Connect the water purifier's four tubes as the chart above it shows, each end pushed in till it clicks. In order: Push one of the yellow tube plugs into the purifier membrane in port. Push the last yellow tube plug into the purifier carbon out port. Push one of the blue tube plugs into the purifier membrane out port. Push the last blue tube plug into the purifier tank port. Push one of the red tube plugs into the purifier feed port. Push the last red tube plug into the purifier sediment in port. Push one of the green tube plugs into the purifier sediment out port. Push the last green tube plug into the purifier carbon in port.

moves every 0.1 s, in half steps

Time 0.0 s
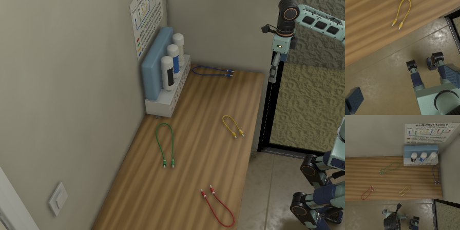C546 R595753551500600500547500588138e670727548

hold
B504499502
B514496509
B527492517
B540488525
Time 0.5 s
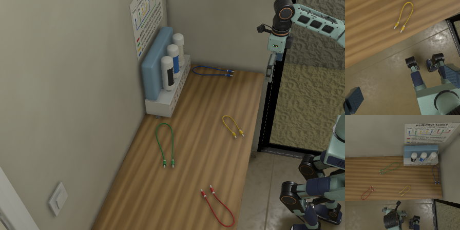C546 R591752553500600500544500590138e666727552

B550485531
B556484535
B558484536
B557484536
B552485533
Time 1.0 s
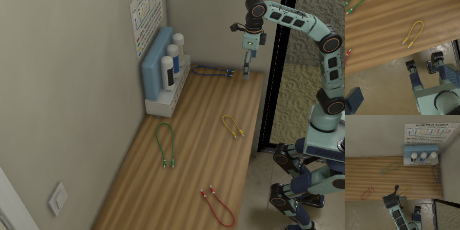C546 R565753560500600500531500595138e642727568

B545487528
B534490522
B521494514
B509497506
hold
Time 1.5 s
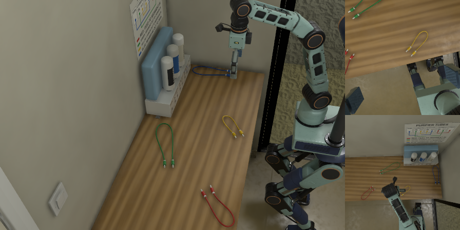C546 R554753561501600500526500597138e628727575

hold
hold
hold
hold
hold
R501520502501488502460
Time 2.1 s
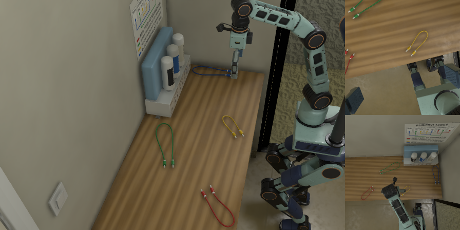C546 R554753561500600500525500597138e629727575

R502542506501474504460
R503564510501462508460
R503582510501450510460
R504592511499444511460
R504600511499440511460
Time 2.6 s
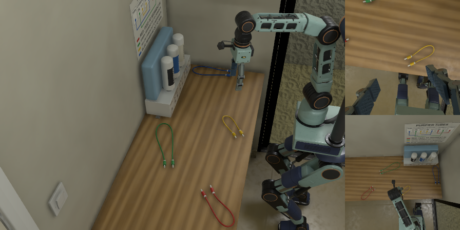C546 R555774564493600498481500598080e643724578

R504600513497440511460
R504598511495440512460
R504600511495438512472
R504600511495438510500
R506600511492440509500
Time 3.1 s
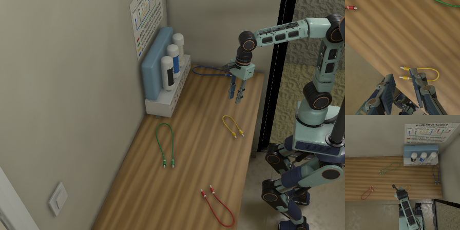C546 R556799566487598489434500576030e652723580

R504600511492440507500
R504602511490438507500
R504602511490438507500
R506602513491438505500
R506600513490438503500
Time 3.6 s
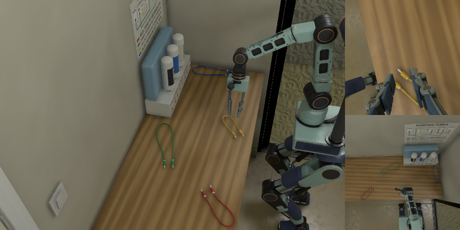C546 R557830570494596471403501522030e642724580

R506596511490440501500
R506588511490446501500
R506572506492456501500
R504558505494464502500
R504540505496474501500
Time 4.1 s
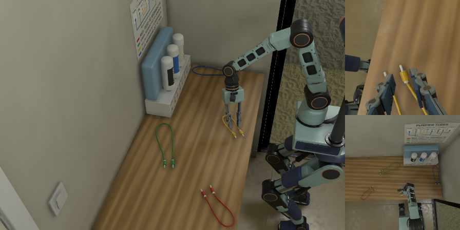C546 R559850572508593464402500480030e621729583

R501526504498484501500
R501512502498492501500
R500504500500498500500
hold
hold
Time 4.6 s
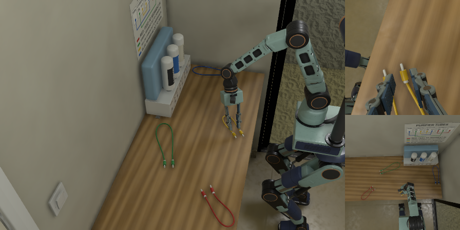C546 R559853572510593463403500475030e617731584

R500520500495500497500
R499542503489500497500
R499550503487502498500e452526513
R501544502489502497500
R500532500491500499500
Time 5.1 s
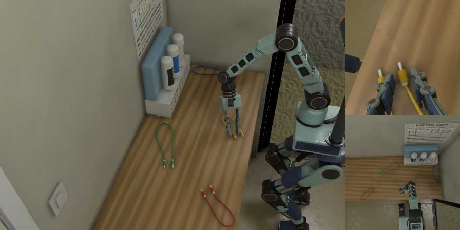C546 R559863572512588455403500475030e608736586

R498518501
R500508500
R499502498500500500500
hold
R499502498500500500490
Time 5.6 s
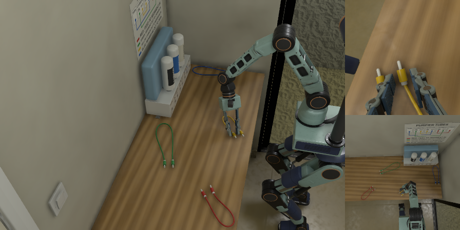C546 R558864573512588453403500475030e606737588

R499502498500500500490
R499502498500500500490
R500502500500500500478
hold
hold
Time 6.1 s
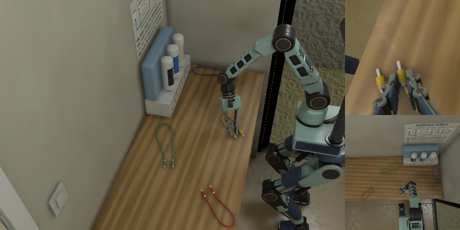C546 R558864573512588453403500475014e606738588

hold
hold
hold
hold
R499478503
R496454508500506500500
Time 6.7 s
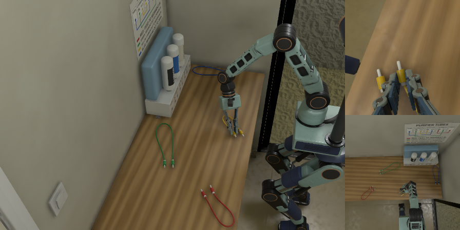C546 R558861573512588453403500476014e607737588

R485440526503522501500
R471444549504540501500
R460460565504552499500
R456482573506558498500
R454494573506562500500
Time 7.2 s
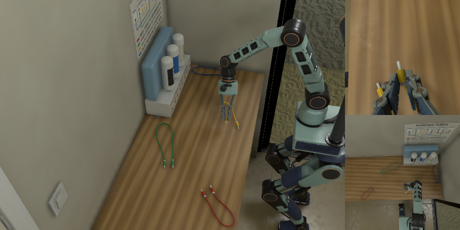C546 R549851588493590456402501518014e615733589

R455496575506562500500
R455496577508562498500
R455498575508562498500
R455496575508562498500
R453496578506562498500e485508492
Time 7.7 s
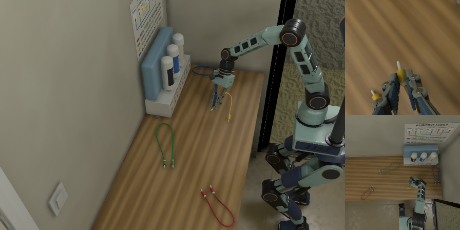C546 R536850609473592472429500570014e614733590

R455496575505560496500
R457496575505560494500
R457494577505562494500
R457496577505562494500
R456496573503562495500
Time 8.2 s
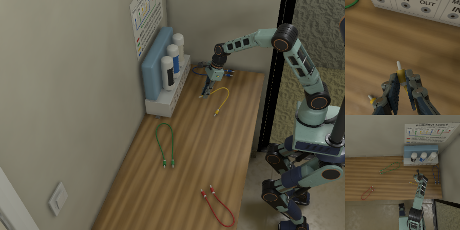C546 R524849630468595493479501598014e606737588

R455496575503562495500
R454502573501558496500
R452512568501552497500
R455526550501538497500e441552498
R460534532502524499500
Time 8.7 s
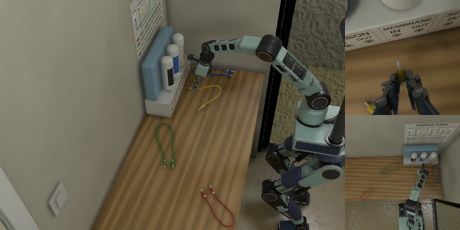C546 R512852646473596506524500597014e591749587

R470532518
R482524510
R492512502
R498504501500500500500
hold
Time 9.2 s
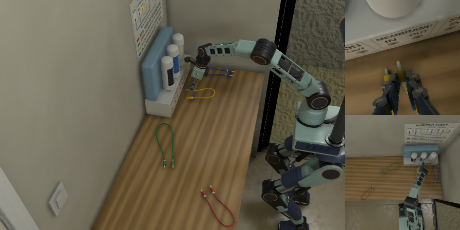C546 R508857648473596508527500596014e586754588

hold
hold
hold
hold
hold
hold
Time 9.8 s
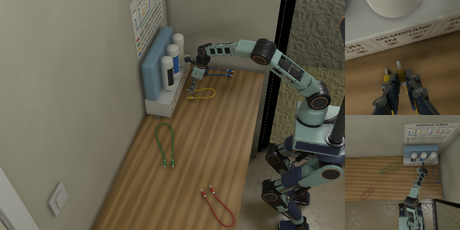C546 R508857648473596508527500596014e586754588

hold
hold
hold
hold
hold
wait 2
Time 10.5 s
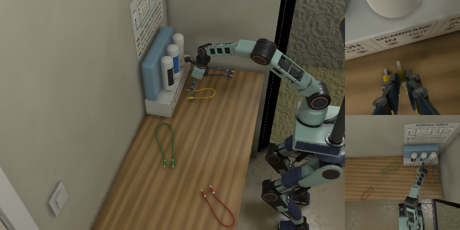C546 R508857648473596508527500596014e586754588

hold
hold
hold
hold
hold
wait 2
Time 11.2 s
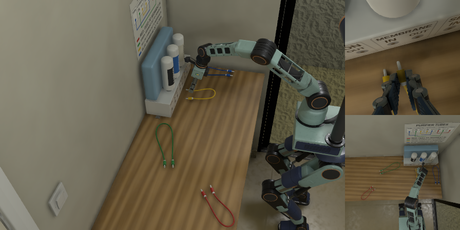C546 R508857648473596508527500596014e586754588

hold
hold
R482498504
R469498508500502500500
R467500508
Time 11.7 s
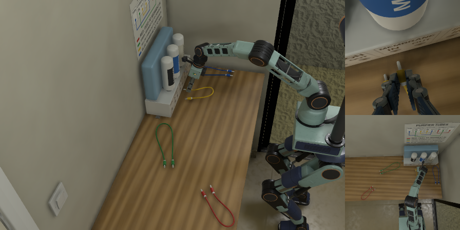C546 R504856649473596508527500596014e584757589

R473500508
R479498507
R481500506
R480500504
R480500504
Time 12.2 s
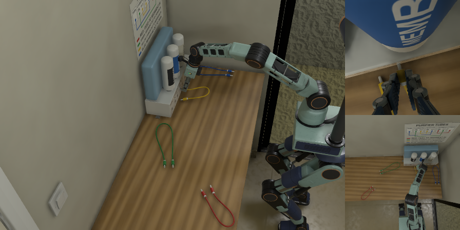C546 R499856651474596508528500596014e581761591

R477498507501500502500
R475498508501500504500
R475498508
R471498509502500506500
R477498507
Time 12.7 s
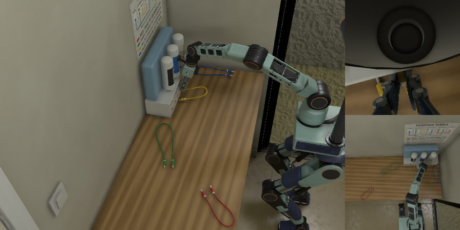C546 R496856651474596507527500596014e579765594

R479498507
R487498504
R494498502
R501498502501500504500
R506498500
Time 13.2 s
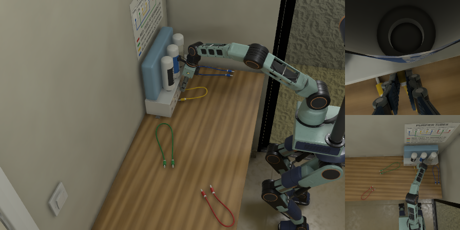C546 R496856651473596507527500596014e580764593

hold
hold
hold
R502498499500500500516
R500496500
R502478499
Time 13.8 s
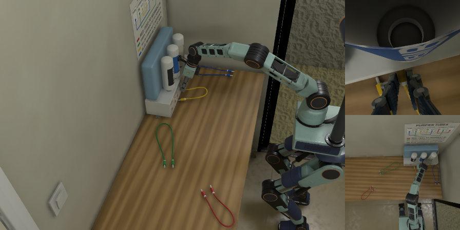C546 R496856651472596507527501596021e580763593

R504462492500496500500
R505458471499482498500e510482486
R504470453500470494500e508484485
R498496448500466494500e504492492
R494514454500470494500
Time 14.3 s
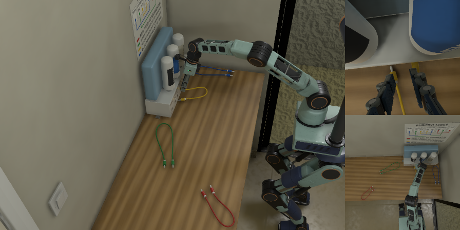C546 R497848643473596503509500600030e583759590

R496522468499478496500
R495514478499484498500
R499506492
hold
hold
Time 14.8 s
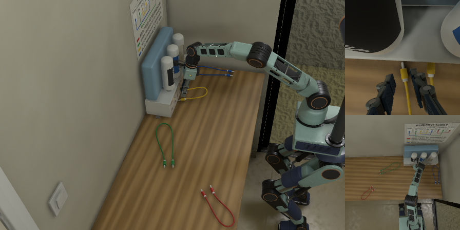C546 R496852638475597499497500600030e582760590

hold
R500520500500504500500
R503542501500510500500
R502552499500510500500
R502546499500510500500
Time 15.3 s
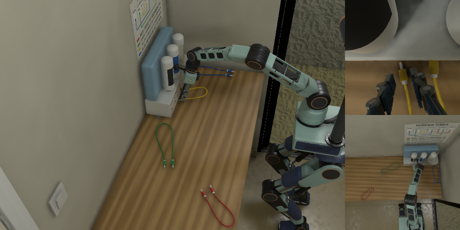C546 R496860638476597501503500600030e581762590

R502532499
R501516502500504500500
R501506502
hold
hold
R500500500500500500470
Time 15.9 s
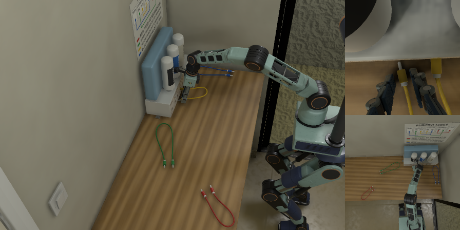C546 R497864638476597501506500600030e579763589

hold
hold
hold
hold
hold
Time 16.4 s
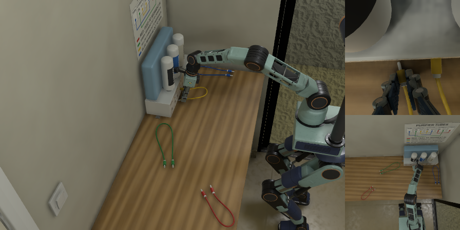C546 R497864638476597501506500600014e579763589

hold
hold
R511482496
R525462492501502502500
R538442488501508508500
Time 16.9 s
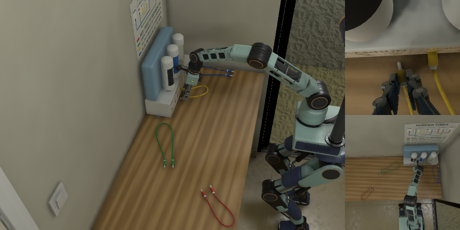C546 R500858637474597502507500600014e582759588

R541434483500514515500e558428465
R528450483503522522500
R509482489504526526500
R489514497505522522500
R478532503504514511500
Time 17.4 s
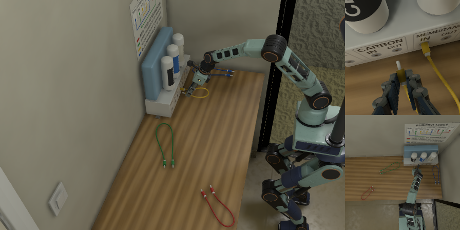C546 R503852634457589511526500597014e594745581

R477534505502506506500
R483524505
R492510502
hold
hold
hold
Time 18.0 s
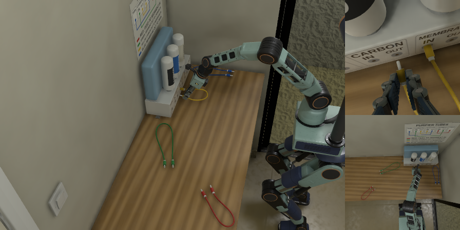C546 R500857635455589512527500596014e591748582

hold
R490498503499500496500
R481494506498500492500
R477496507498500492500
R481500506
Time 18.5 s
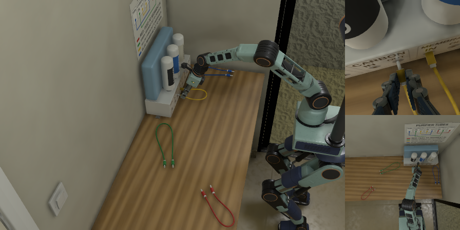C546 R497856636460591511527500596014e588752582

R481500506
R475498506
R469498508503500503500
R461496510504500507500
R457494511503500510500
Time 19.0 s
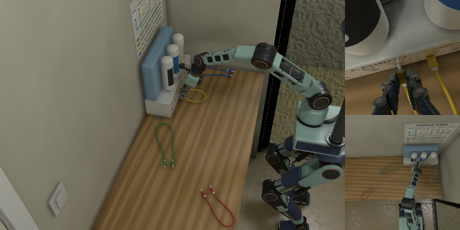C546 R495857637462592511527500596014e585755582

R456492512
hold
hold
R490496503
R498496501
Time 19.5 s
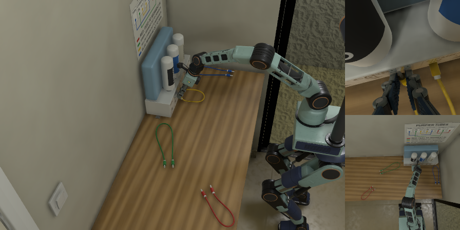C546 R492857637460591511527500596014e584756583

R504496499
R508500499501500502500
R508502499
hold
hold
hold
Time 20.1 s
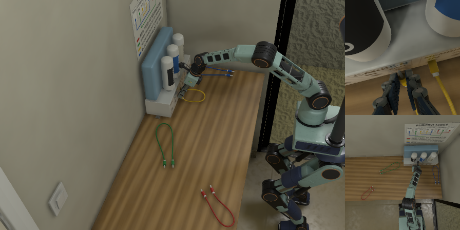C546 R493856637459590511527500596014e586754583

R503500495499494498500
R508500491499486496500
R510502486498476492500
R513506481499470490500e498504513
R515506481498468488500
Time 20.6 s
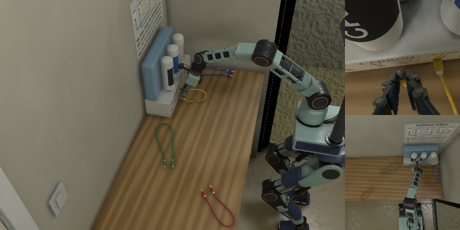C546 R496856634462592505511500599014e586754585

R515506481498468488500
R514508483500468487500
R511512482501468489500
R509514482501470489500
R507516483501470489500
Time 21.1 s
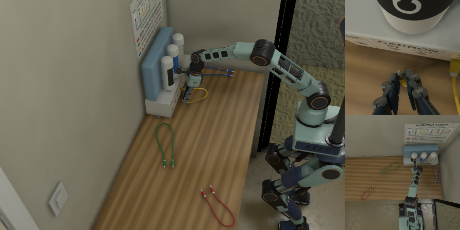C546 R499858629472596495481500598014e585756588

R506518486501470489500
R504516486501472491500
R503514489502478493500
R502510493503484495500
R503508495501488496500
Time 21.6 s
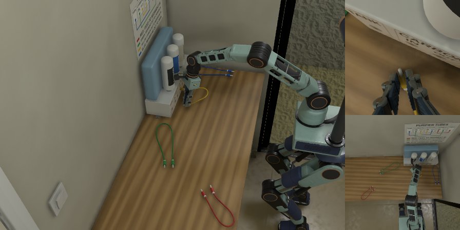C546 R500862626481598492459500591013e582760590

R501504497501492497500
hold
R499502498
hold
hold
